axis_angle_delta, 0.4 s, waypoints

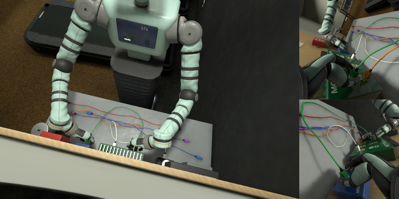R 553 -151 90, 33 1 -94, -2 100 0, 26, tips 13 20 104, 20 58 105, 5 59 105. L 539 119 167, 33 0 -94, 1 100 0, 25, tips 13 -21 105, 20 -59 106, 5 -58 106. Base. Camera 625 134 960, -42 -1 -91, -21 97 9

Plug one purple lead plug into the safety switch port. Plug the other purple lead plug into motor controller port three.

right position: -4.8 -0.3 3.9; rotation: -0.01 -0.32 -0.95 9.1; gripper: 2.6; thumb: 0.0 -0.1 0.0; index: 0.1 0.1 0.0; middle: 0.0 -0.1 0.0
left position: -5.0 0.3 4.0; rotation: 0.04 -0.32 0.95 9.8; gripper: 2.5; thumb: 0.0 0.1 0.0; index: 0.0 0.0 0.0; middle: 0.1 0.0 0.0
